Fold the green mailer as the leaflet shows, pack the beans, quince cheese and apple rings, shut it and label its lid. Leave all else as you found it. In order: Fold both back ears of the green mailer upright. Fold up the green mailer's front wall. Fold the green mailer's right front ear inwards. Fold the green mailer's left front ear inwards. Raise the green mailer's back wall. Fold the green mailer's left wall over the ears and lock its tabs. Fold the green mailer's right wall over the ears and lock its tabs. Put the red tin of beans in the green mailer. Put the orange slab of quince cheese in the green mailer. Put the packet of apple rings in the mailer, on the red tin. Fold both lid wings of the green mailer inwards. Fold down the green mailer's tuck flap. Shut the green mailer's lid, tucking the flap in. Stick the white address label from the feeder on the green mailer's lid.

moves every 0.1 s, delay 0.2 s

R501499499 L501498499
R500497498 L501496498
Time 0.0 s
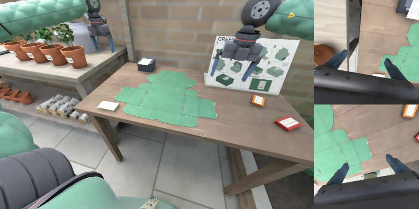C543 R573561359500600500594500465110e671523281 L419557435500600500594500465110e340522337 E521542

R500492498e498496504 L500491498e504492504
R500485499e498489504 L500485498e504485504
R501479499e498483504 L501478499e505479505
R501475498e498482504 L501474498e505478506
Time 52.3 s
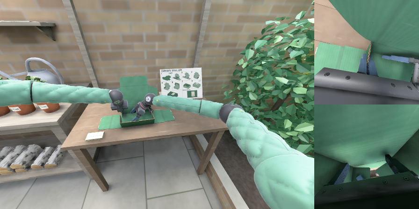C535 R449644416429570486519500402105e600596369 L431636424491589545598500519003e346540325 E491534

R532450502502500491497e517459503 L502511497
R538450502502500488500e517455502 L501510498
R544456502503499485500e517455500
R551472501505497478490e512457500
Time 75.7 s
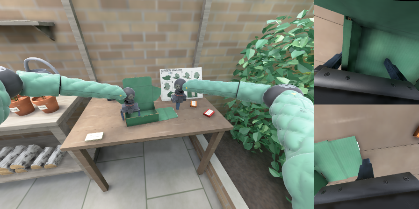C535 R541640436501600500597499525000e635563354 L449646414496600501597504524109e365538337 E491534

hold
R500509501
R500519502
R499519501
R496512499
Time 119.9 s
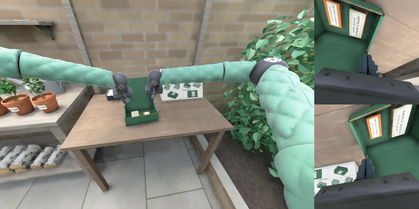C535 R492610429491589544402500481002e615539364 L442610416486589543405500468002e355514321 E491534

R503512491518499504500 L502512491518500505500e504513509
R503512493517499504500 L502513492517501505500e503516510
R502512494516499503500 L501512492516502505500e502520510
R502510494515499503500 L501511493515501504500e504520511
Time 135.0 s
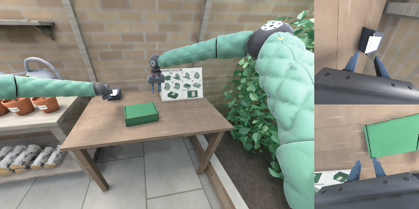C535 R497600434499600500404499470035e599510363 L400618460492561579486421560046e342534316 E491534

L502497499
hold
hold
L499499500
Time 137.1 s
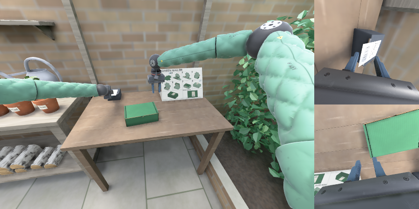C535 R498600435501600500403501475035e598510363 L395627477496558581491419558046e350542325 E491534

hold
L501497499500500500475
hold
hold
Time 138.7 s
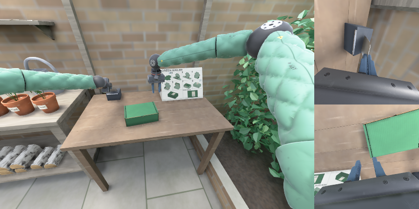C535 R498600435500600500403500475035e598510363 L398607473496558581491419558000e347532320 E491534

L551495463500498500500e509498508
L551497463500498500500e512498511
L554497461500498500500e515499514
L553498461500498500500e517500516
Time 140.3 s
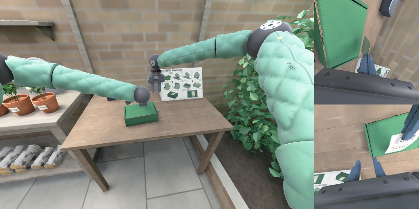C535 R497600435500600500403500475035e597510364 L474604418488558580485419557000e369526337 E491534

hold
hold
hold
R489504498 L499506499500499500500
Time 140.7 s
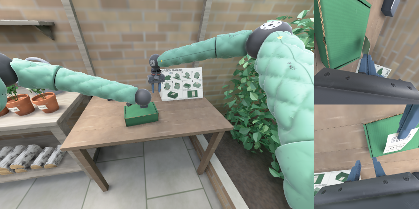C535 R498600435500600500403500475035e597510363 L474606418488558580485419557000e370527337 E491534

R477509497 L498514498
R468513496 L499517495500499500500
R466513496 L501516491e505511506
R467514495 L503518487
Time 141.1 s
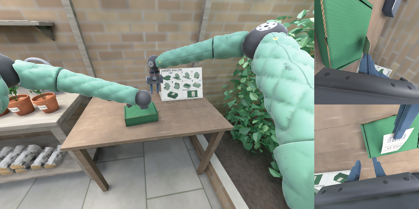C535 R493602435500600500403500475035e593511365 L474609418487558580484419557000e370529338 E491534

R468516495 L504521486
R470518496500499501500 L503520488
R472522496 L502517491
R481526496e475521510 L501514495
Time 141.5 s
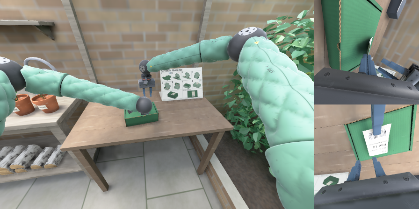C535 R480609434501600500403501475035e582514369 L475617414487558580484419556000e372533340 E491534

R489527496501500500500e480519508 L501511497
R497525497
R500522497 L501501498
R501516498
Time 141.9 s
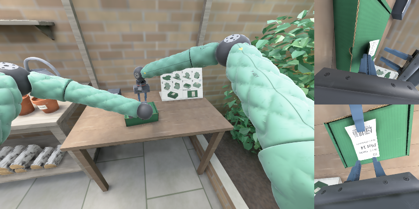C535 R471620432500600500403500474035e574520372 L476624412487558580484419556000e373538341 E491534

R501511498
R500505499
L500498499
hold
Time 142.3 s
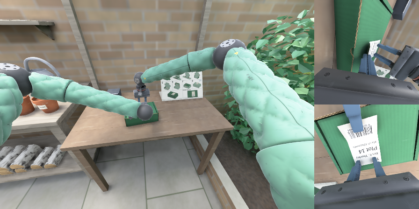C535 R471627432500600500403500474035e573523373 L476625411487558580484419556000e372538341 E491534

hold
L500498499500500500512
hold
hold
hold
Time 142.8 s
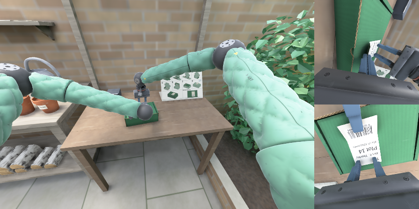C535 R471627432500600501403500474035e573523373 L476625412487559580484419557000e372538341 E491534

L503496490
L506493476e502497501
L511496463500500500496e505499503
L512507462500501500500e509508506
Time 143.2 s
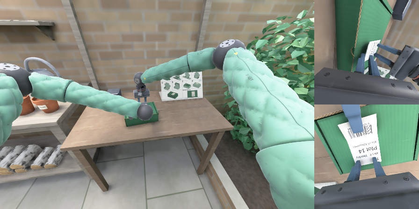C535 R471627432500600500403500474035e573523373 L476624409487559580484419557012e372538341 E491534

L509520472500501500488
L503528491
L499526505
L497515511
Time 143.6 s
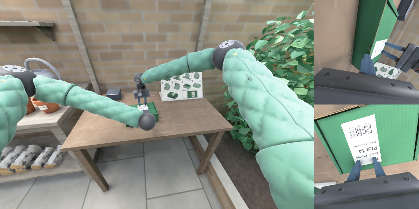C535 R471628433500600501403500474035e573524374 L480630397488558580485419556000e374540343 E491534

R502503494 L497505510
R504504486
R506504478
R507504474
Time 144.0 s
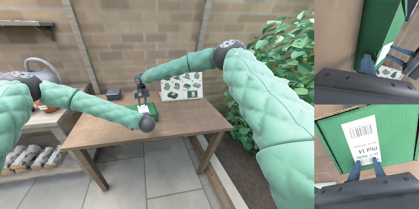C535 R471628431500600501403500474035e573524373 L479636401487558580484419556000e375546344 E491534

R508504474
R508504474
R507504474
R506504475
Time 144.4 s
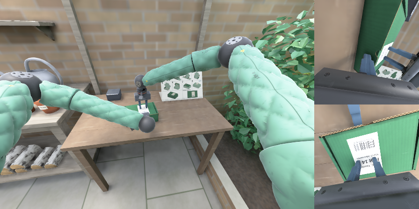C535 R473628423499600502403500474035e578521372 L479636400487558580484419557000e375546344 E491534

R507504475e503503500
R507504474e503503500
R506497479e503500499
R504485487
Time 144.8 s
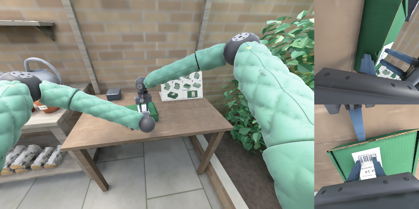C535 R476628414500600502403500474035e582518370 L479635400487559580484419557000e375546344 E491534

R501479495
R500485498 L500498499
hold
hold
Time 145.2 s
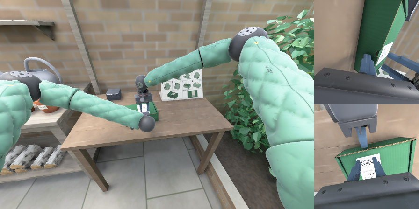C535 R477623409500600501403500474035e584514368 L479635401487558580484419557000e375545344 E491534

hold
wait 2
L501499498
hold
hold
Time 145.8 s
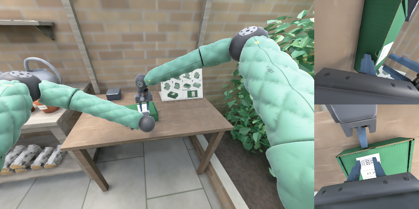C535 R477623409500600500403500474035e584513368 L479635401487558580484419557000e375545344 E491534

hold
R510490503500496500507 L495487485e494492496
R521481507500492500515 L488475471499501500516
R530474510500489500500 L476466470495502500500
R534473511500486500509 L464464477492504499534e453472464
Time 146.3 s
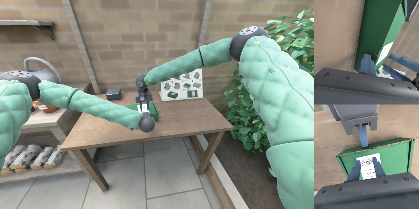C535 R478622410500600500404500472035e586513367 L479634398487559580484419557000e374544343 E491534

R536471513500485500500 L454463485489505499500e444468453
R534471513500486500509 L452466489488505499519e446471449
R535471513500486500500 L450466492487505498500e447475444
R534472512500487500507 L452467492488506498517e454479444
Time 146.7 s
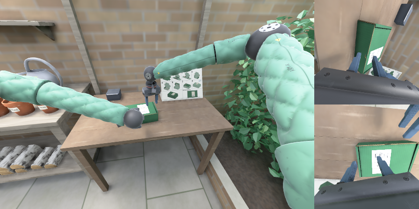C535 R492611415500600500411500454059e599511363 L465620389492566574487425565034e356531329 E491534

R533473512500487499500 L453466492488506498500e459481444
R530475510500488499505 L457468492488505499510e465486450
R526479508500490500500 L462473493490504499500e474492459
R520484507500493500500 L471479495492503499500e482496471
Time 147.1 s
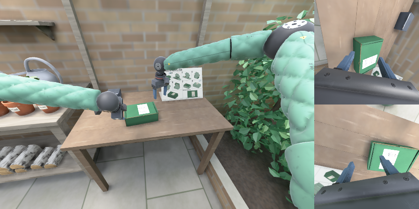C535 R506599421500600500422500438075e612509358 L445606386500579562491438578070e336521305 E491534

R512490505500496500500 L483487497e492499486
L495494499498501500500e499500499
hold
hold
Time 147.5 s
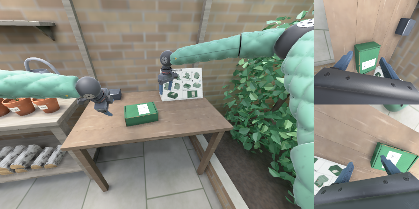C535 R514593424500600500429500430080e618509355 L433598384504585553494448585079e327518290 E491534

hold
R501498498
R502498498
R502498498
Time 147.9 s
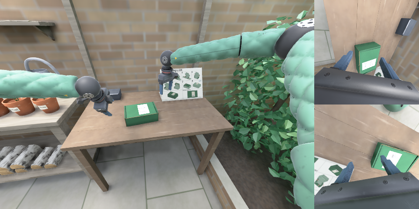C535 R514593424500600500429500430080e618509355 L432598384504585552495448585079e327518290 E491534

hold
hold
hold
hold
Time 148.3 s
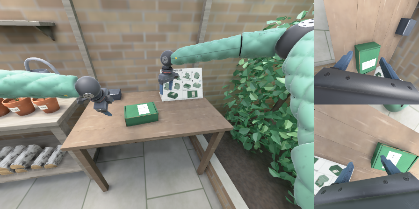C535 R515593424500600500429500430080e618509355 L432598384504585552495448585079e327518290 E491534

hold
hold
hold
R501498499
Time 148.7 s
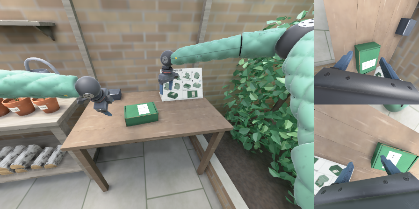C535 R515593424500600500429500430080e618509355 L432598384504585552495448585079e327518290 E491534

hold
hold
hold
hold
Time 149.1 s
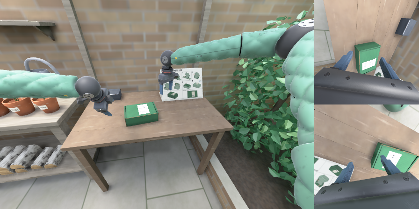C535 R515593424500600500429500430080e618509355 L432598384504585552495448585079e327518290 E491534

done
